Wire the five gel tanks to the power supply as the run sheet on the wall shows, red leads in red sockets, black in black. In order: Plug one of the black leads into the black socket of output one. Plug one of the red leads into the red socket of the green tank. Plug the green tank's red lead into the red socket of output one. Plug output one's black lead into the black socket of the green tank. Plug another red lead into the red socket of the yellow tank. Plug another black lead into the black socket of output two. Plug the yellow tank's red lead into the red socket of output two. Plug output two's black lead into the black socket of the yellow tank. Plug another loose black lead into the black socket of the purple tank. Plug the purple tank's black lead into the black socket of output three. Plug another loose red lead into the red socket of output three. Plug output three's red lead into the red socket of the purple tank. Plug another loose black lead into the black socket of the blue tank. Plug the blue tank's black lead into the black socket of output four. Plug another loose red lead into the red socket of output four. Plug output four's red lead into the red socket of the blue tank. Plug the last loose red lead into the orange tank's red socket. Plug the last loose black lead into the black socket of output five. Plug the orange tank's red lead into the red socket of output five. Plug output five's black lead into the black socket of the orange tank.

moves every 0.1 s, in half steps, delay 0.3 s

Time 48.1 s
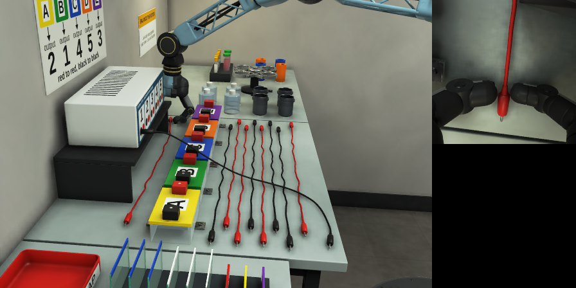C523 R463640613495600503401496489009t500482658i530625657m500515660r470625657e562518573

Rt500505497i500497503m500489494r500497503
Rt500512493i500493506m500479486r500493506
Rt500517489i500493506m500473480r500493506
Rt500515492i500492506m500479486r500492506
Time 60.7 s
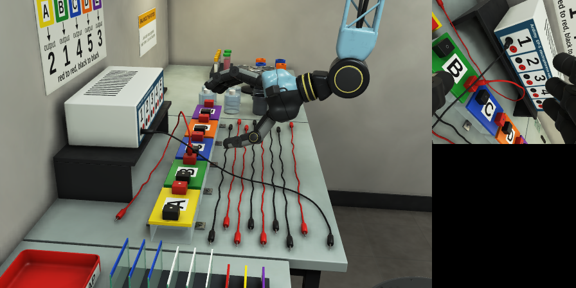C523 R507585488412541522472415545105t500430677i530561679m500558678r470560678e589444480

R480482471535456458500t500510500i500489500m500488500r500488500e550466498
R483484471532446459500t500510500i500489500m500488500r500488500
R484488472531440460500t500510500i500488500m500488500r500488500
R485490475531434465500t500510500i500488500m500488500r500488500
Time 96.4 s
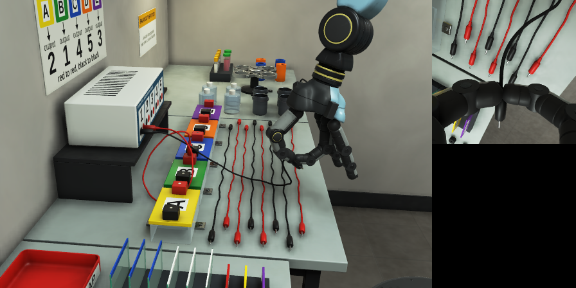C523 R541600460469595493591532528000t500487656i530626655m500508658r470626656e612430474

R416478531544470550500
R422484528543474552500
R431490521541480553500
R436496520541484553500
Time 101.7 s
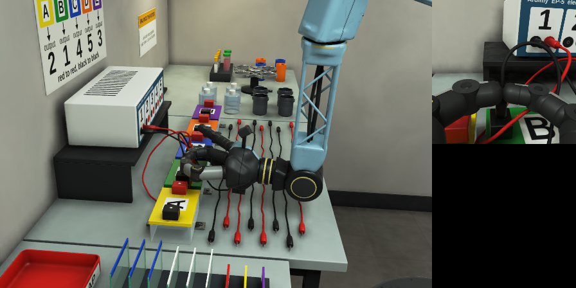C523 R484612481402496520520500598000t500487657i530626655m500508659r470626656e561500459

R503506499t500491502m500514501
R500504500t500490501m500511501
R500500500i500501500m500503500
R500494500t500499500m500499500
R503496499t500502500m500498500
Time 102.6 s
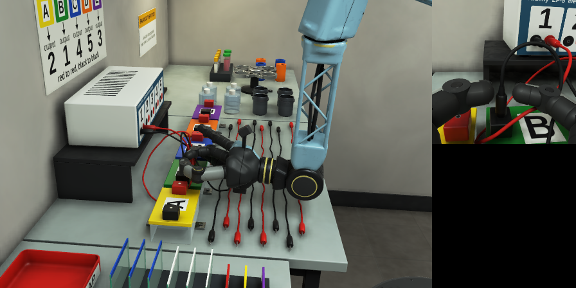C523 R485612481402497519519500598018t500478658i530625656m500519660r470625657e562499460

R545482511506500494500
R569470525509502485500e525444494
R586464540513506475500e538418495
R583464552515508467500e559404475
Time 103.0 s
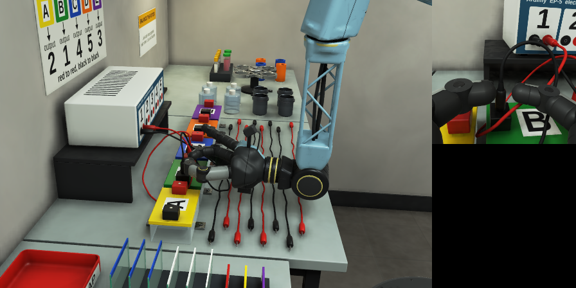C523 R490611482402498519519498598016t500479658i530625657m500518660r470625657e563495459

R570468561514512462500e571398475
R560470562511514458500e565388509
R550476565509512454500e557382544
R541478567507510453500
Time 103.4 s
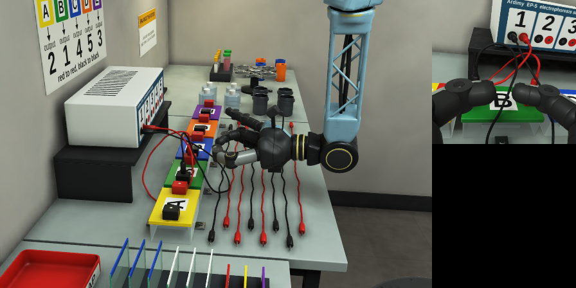C523 R507604491404515523521485597016t500480658i530625657m500518660r470625657e574476455

R536480568508508451500
R530480574508504449500
R529480580507502446500
R525480585507494446500e560418583
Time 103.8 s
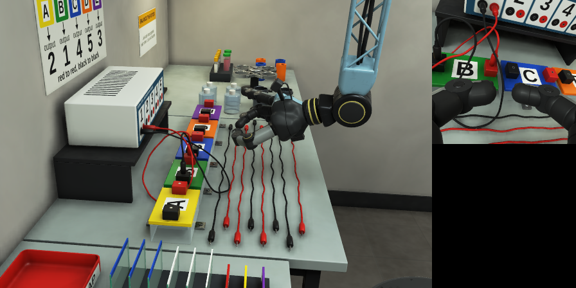C523 R517599505416543532521471593016t500480658i530625657m500518660r470625657e586453467

R523480589509486447500e550434584
R520482599510478448500e541450576
R521484608513468447500
R522486607514462454500
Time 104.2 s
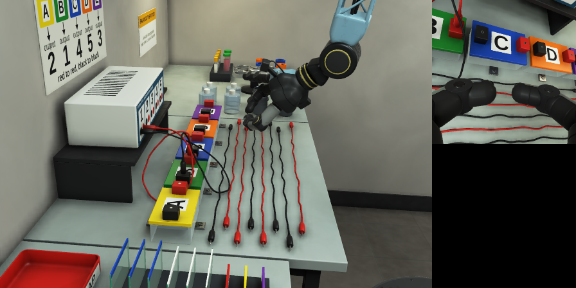C523 R523597520434567535509461592016t500480658i530625657m500518660r470625657e595439480

R523488598513462463500
R523492586512464472500
R524494576511466478500
R526496569509468482500
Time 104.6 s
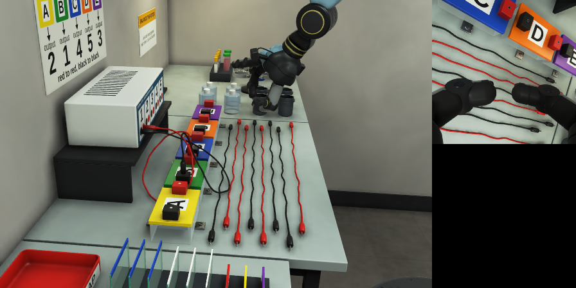C523 R528594542455584529473455585016t500480658i530625657m500518660r470625657e602430496

R526496565507472485500
R527498560508472486500
R529500557507474488500
R529502553504478489500
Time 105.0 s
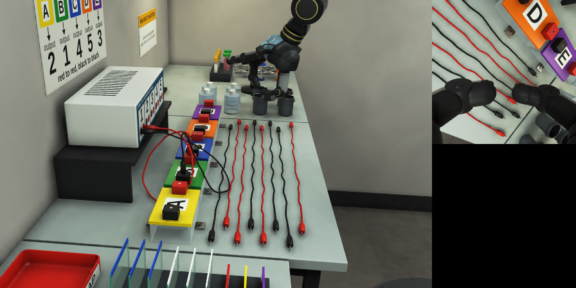C523 R535592560463590525441457568016t500480658i530625657m500518660r470625657e606427516

R532502552503478490500
R532502552503478490500
R532504552503480490500
R531506549501482491500
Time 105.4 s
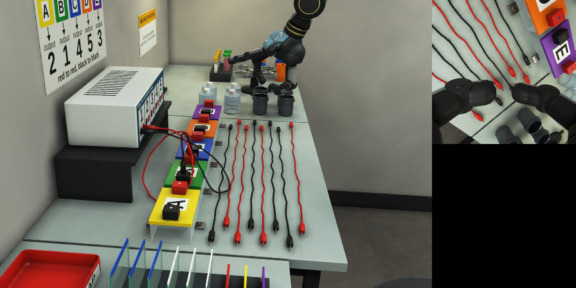C523 R540592571467592523427460556016t500480658i530625657m500518660r470625657e609426526

R532508547501482491500
R534510548502482489500
R532512547501482491500e520508552
R537518555500480488500
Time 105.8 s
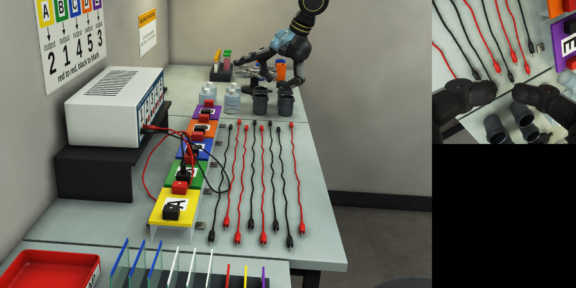C523 R547593581470593520417464542016t500480658i530625657m500518660r470625657e614426540

R548532571499476483500
R554546581498472480500e502532581
R546566575499472478500e479546576
R535582561499476478500
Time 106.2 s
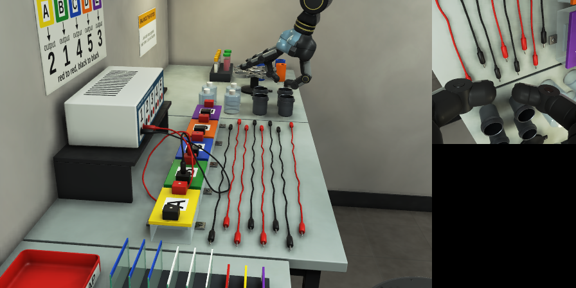C523 R554596592475595517409471529016t500480658i530625657m500518660r470625657e619428552

R522588541500482484500
R510580522502490489500
R503560507501494494500
R498542499
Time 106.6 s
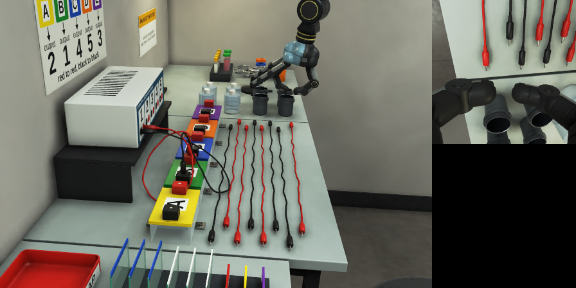C523 R564610607487599511402486510016t500480658i530625657m500518660r470625657e616438570

R502522501501500498500
R500506500
hold
hold
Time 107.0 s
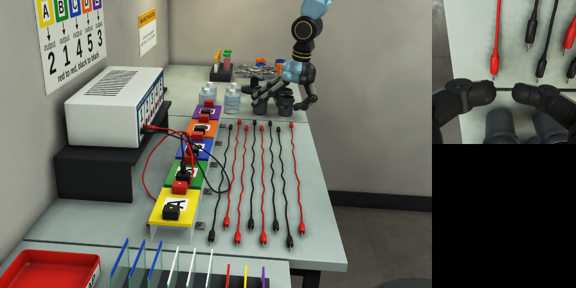C523 R566624610492599510401491505016t500480658i530625657m500518660r470625657e607448576

R503516490500502500500
R506534483500504500500
R509552482502506501500
R508558484502506501500
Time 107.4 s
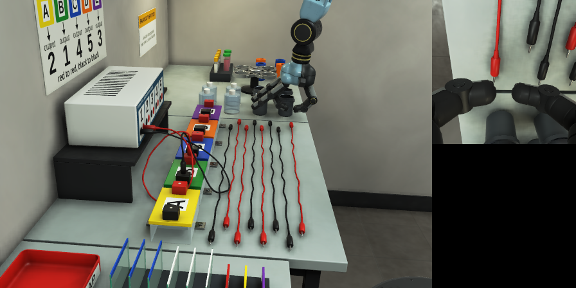C523 R566625610492599511400492505016t500480658i530625657m500518660r470625657e604449575

R504550489
R503534495
R503518499
hold
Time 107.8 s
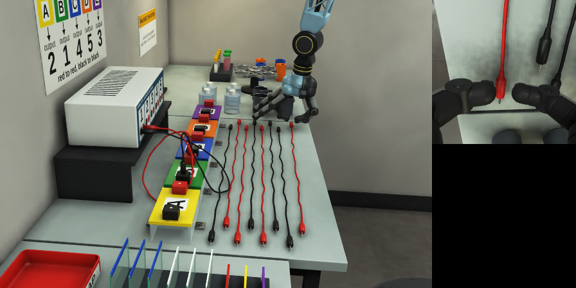C523 R567635607492599511401491509016t500480658i530625657m500518660r470625657e597455575

hold
hold
R498504499t500501501m500496500
R498504496t500502501m500495500
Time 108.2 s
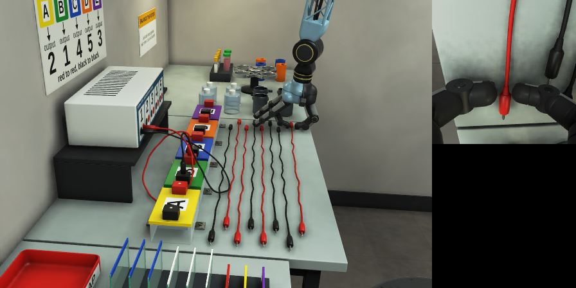C523 R568639606493599512401491509015t500481657i530625657m500518660r470625657e594459576

R497504498t500503501m500495500
R496504502t500503501m500495500
Rm500495500
Rt500502501m500495500
Rt500501500i500499500m500495497r500499501
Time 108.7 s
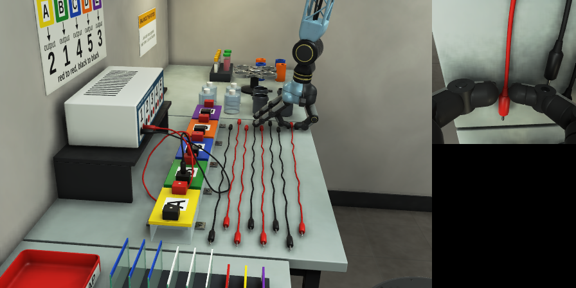C523 R568639606493599512401492509008t500483657i530625657m500514660r470625657e594459576

Rt500508495i500496503m500485490r500494505
Rt500515491i500493506m500476482r500493506
Rt500518489i500492506m500473480r500493506
Rt500516491i500505496m500475483r500506495
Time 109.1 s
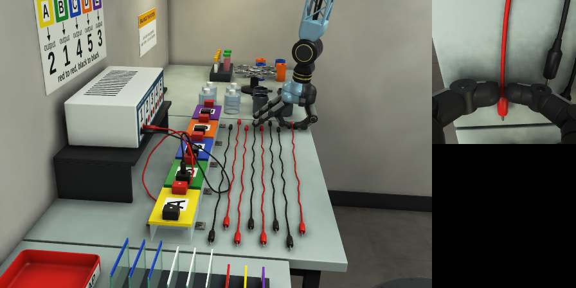C523 R568639606493599512401492509003t500484657i530624657m500510660r470625657e594459576

hold
Ri500510491
Ri500503497
hold
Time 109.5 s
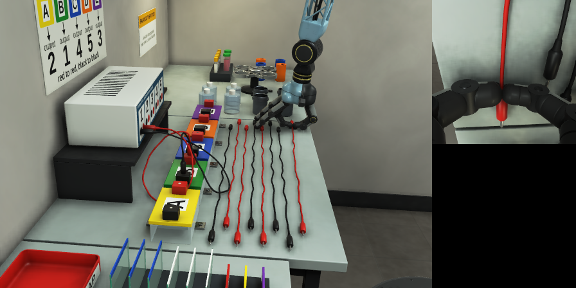C523 R568639606492599512401491509000t500486656i530618662m500508658r470619662e594459576

Ri500502498
hold
hold
hold
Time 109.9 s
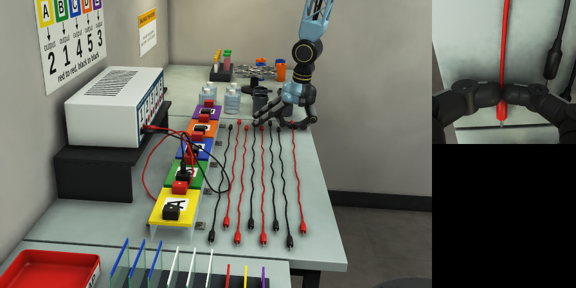C523 R567639606492599512401491509000t500486656i530624657m500507658r470626656e594459576

hold
R495480492501504503500
R491454480500506507500
R481424463500510512500
R467406447501514517500
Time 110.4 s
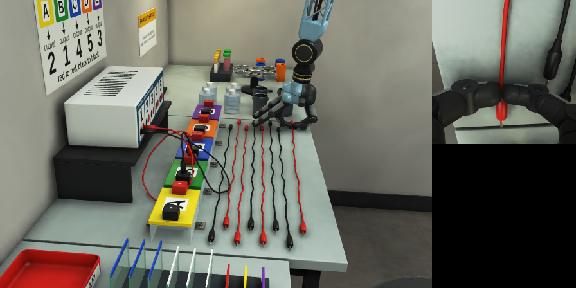C523 R567639606492599512401491509000t500486656i530625656m500507658r470626656e594459576

R446404430501516522500
R429414420503518525500
R415428416501518529500
R408438412501518529500
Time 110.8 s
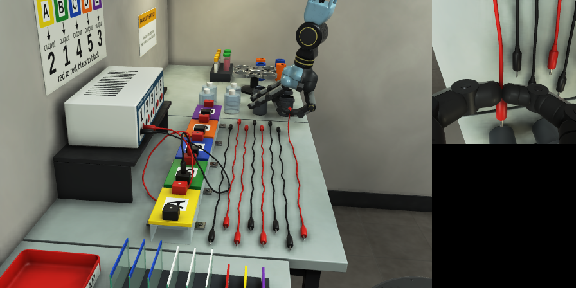C523 R561622597483598514404481518000t500486657i530625656m500507658r470626656e601446567

R406448413502518532500
R403456409501518533500
R401460405498520534500
R401462401494522536500
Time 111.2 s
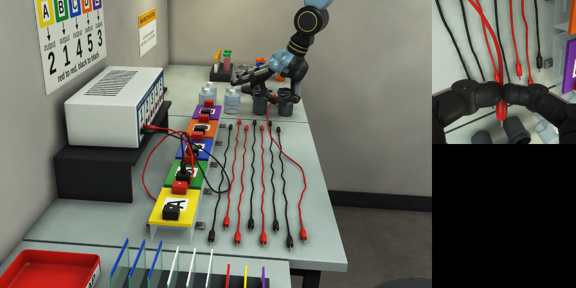C523 R542607579465592519413461530000t500486657i530625656m500507658r470626656e603435548

R406466396492522540500
R416472395490524540500
R427476393485526540500
R437480392481524542500
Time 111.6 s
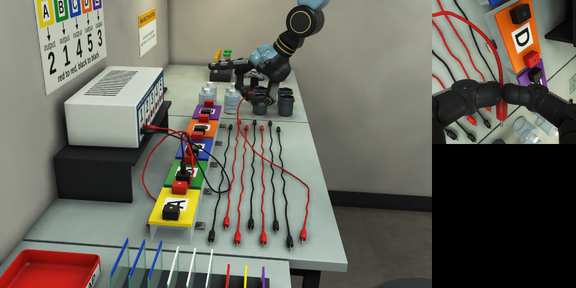C523 R521598558446581524432441544000t500486657i530625656m500507658r470626656e599433531

R450482390476522544500
R459486391471522543500
R467488389469520544500
R474490388466516545500
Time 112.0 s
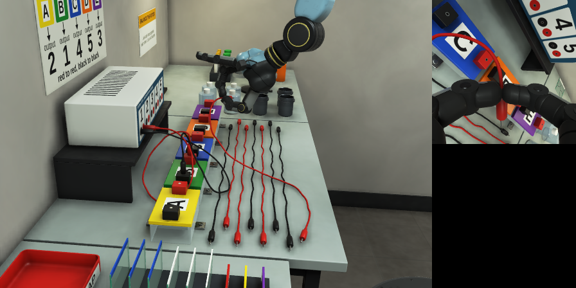C523 R505592535429565528462432563000t500486657i530625656m500507658r470626656e592437521

R478494389462512547500
R478498389461510549500
R472504387459508548500
R468508387460504546500
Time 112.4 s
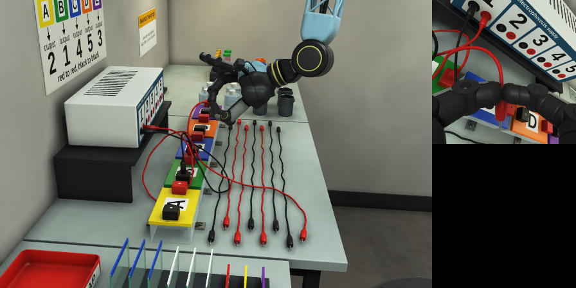C523 R498589511415546526494442582000t500486656i530625656m500507659r470626656e583444516

R463516396463502545500
R457526404466500545500
R456538415469500540500
R461552432476498532500
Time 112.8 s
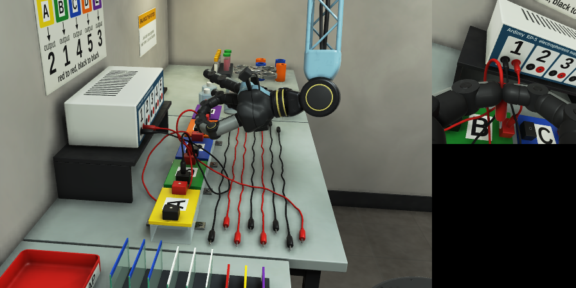C523 R491589487405522522515470594000t500486656i530625656m500507659r470626656e568461510

R472560453483498525500
R485556479490498517500
R496542495495498509500
R502520501
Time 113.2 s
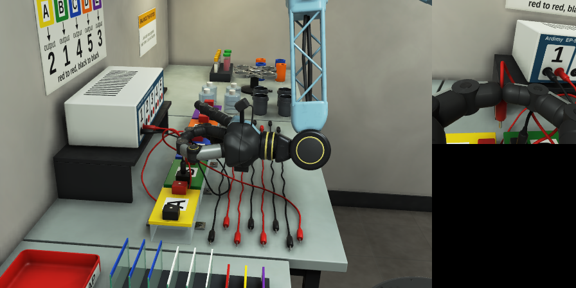C523 R482599469402500521521497598000t500486657i530625656m500507659r470626656e553492500

hold
R499500502500498500500
hold
hold
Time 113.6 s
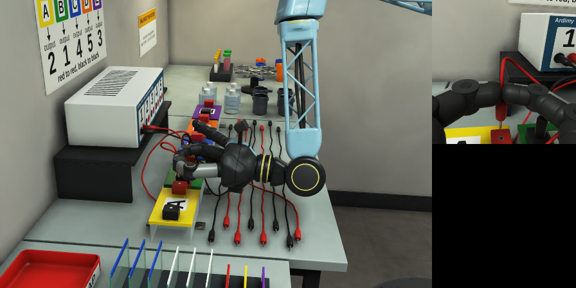C523 R482604468402496520520500598000t500486657i530625656m500507659r470626656e550499499

hold
hold
R502502501
R504508500
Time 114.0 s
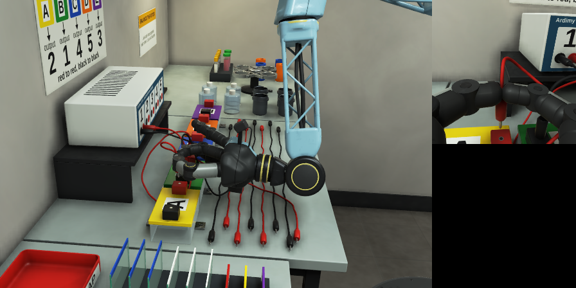C523 R482604469402496519519500598000t500486657i530625656m500507659r470626656e550499499

R504510500
R504510500
R506510501
R503510502
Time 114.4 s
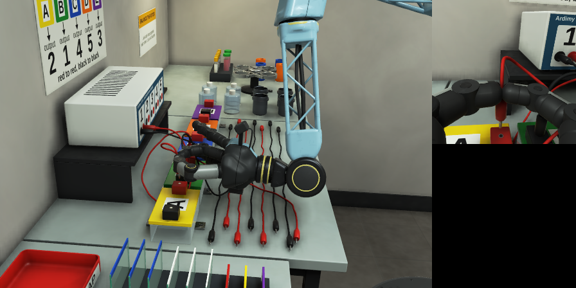C523 R482605469402496519519500598000t500486657i530625656m500507659r470626656e550500499

R496508502
R495508501
R495508501
R496508502
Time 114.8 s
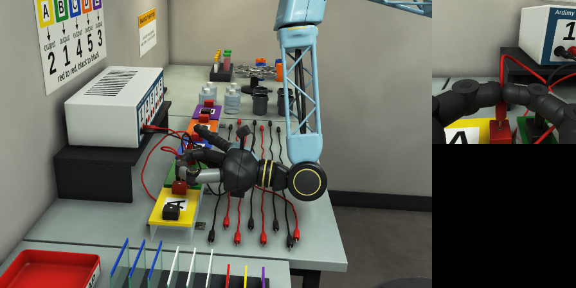C523 R483608469402496519519500598000t500486657i530625656m500507659r470626656e550502499

R497506501e500504493
R500506500
R505506499
R510506499
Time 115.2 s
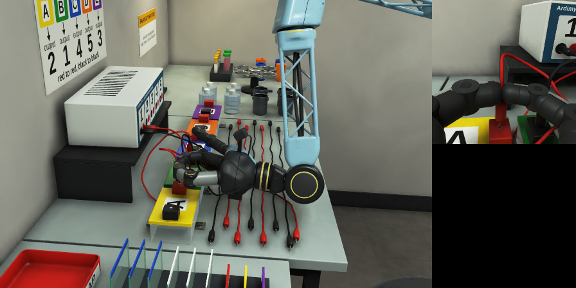C523 R482609469402496519519500598000t500486657i530625656m500507659r470626656e549503498

R511506497
R511506497
R510506499
R508508498
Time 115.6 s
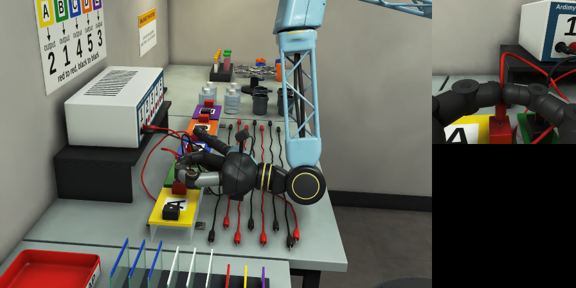C523 R483609469402496519519500598000t500486657i530625656m500507659r470626656e549504498

R505512499
R503514499
R503516499
R503520499
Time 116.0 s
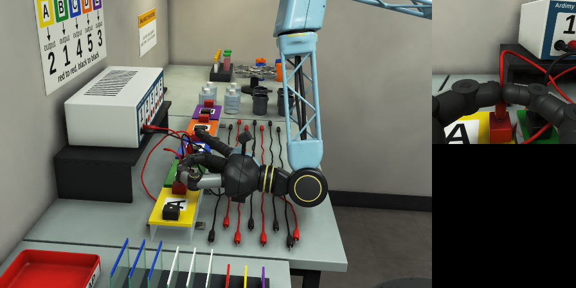C523 R484611469402496520520500598000t500486657i530625656m500507660r470626656e549505497

R503518499
hold
hold
R503512499t500500501i500500499m500505500r500498501
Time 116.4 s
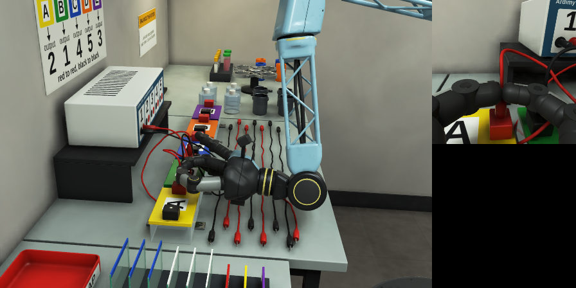C523 R484612469402495520520500598000t500486657i530625656m500507660r470626656e548507497

R503510499t500496501m500510500
R502506501t500492501i500501499m500514500
R500504500t500491501i500502498m500511501
R499502497t500492501m500504501r500501500
R499498497i500504496m500499500
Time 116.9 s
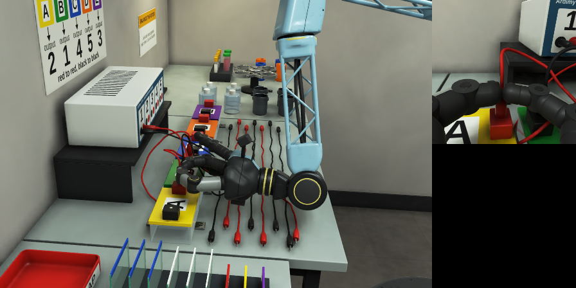C523 R484612469402496520520500598001t500486657i530623659m500510659r470624657e549506497

R503494499t500499500m500498500
R504498500t500502500
R510500499
R518498497
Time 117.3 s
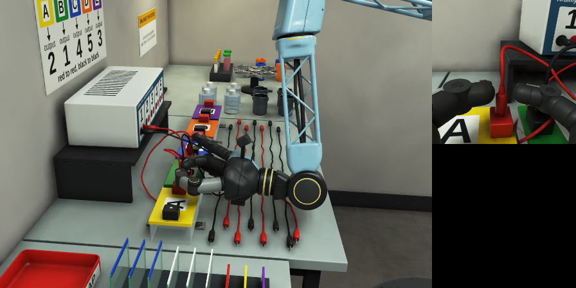C523 R484612469402497519519500598019t500478658i530621660m500520660r470626656e549506497

R534490502502500497500
R548482513507500492500
R565468532514500485500
R575462550520496475500
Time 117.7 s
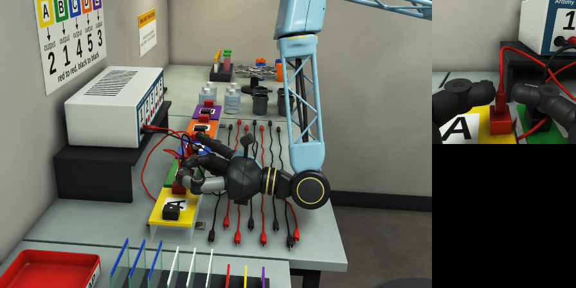C523 R487611468402497519519500598016t500479658i530622660m500518660r470625657e549505497

R560462562523492470500
R541468571525488466500e548384541
R525474574526484464500e556380543
R517476573526482464500
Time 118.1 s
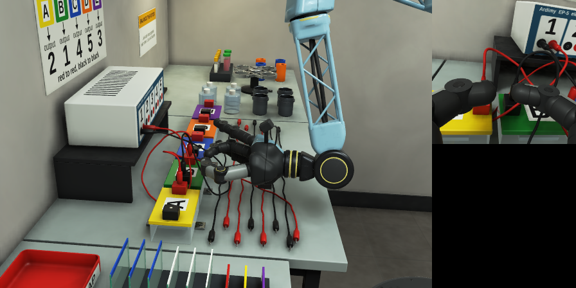C523 R501605476402509517516486598015t500479658i530622660m500518660r470625657e554487503

R510478576526480464500
R507480577527480463500
R511480579528480461500
R514480581527478460500
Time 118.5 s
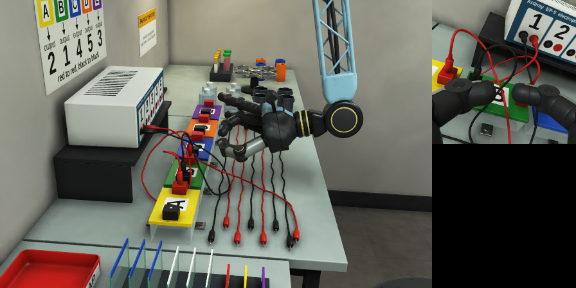C523 R506600489404528510500468595015t500479658i530622660m500518660r470625657e563469510

R518480586528476458500
R527482591527478456500
R536482594527478456500
R549482604527478456500
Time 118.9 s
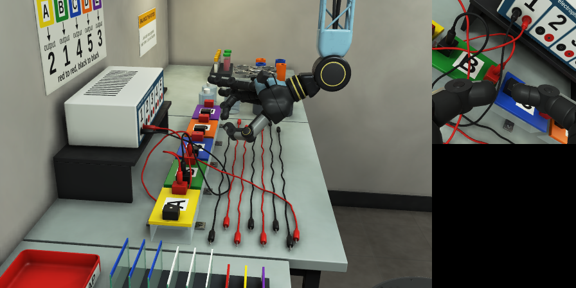C523 R508597506414552503474452584015t500479658i530622660m500518660r470625657e580447519

R564484614526478453500
R576486618523482453500
R579490620522484460500
R573496612518484466500
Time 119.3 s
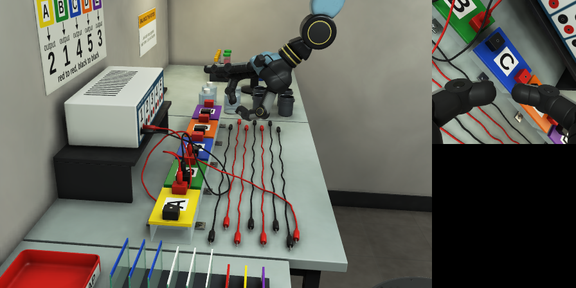C523 R516594527434575503445449567015t500480658i530622659m500518660r470625657e599432526

R564500602514484473500
R556504597512484477500
R550512596511484478500
R546518598511482478500
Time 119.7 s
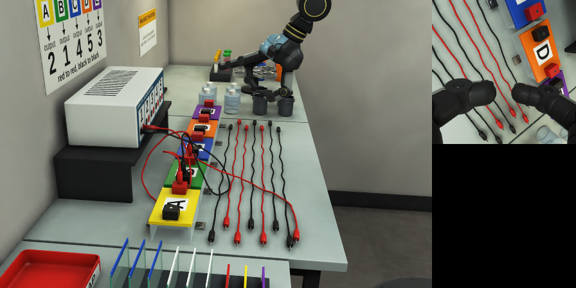C523 R533592552457590509423459550015t500480658i530622659m500518660r470625657e612425534

R540530604511476478500e498524562
R537544609509472477500
R531566600506472475500
R524584584506474475500
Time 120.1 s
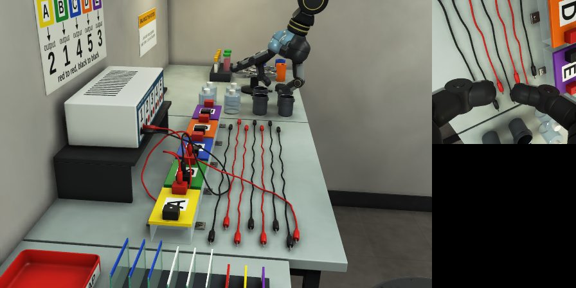C523 R545594573471595511412469536015t500480658i530622659m500518660r470625657e617426547

R515590556504480481500
R506588529503488488500
R503570511502494492500
R499552502502496497500
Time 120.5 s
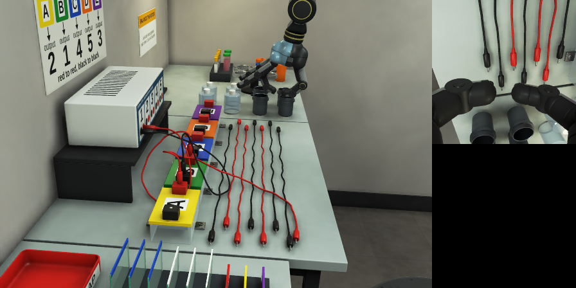C523 R553610596487599511402486512015t500480658i530622659m500518660r470625657e609441567

R499528497501498498500
hold
hold
hold
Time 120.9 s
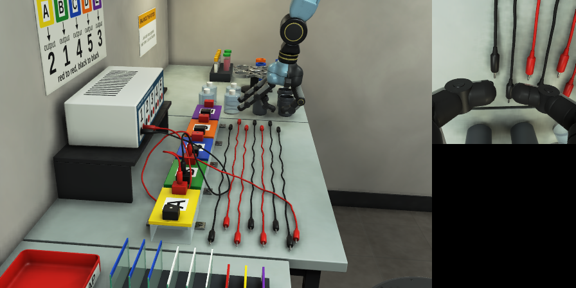C523 R553623598492599511401491508015t500480658i530622659m500518660r470625657e601448570

R503516490
R506534483
R507550481
R508556484
